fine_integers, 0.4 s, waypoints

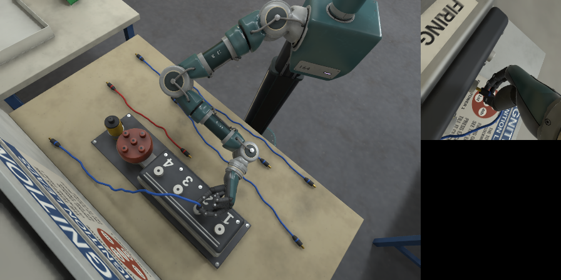R 585 -243 168, 56 -83 -5, 83 56 4, 11, tips 15 32 125, 24 57 125, 7 58 125, -10 42 56, -22 41 51. Base. Camera 727 -279 930, -43 2 -90, -21 97 12
58537,-24319,16768,8124,14612,-7164,1068,1517,3186,12485,2441,5697,12517,671,5811,12540,-1000,4194,5627,-2177,4144,5092,0,0,0

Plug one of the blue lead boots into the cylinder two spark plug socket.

58568,-24349,16195,8109,14612,-7169,34,1869,6286,11134,2140,4306,11929,553,4456,11851,-1049,4145,5689,-2106,4060,5156,-13,8,-2
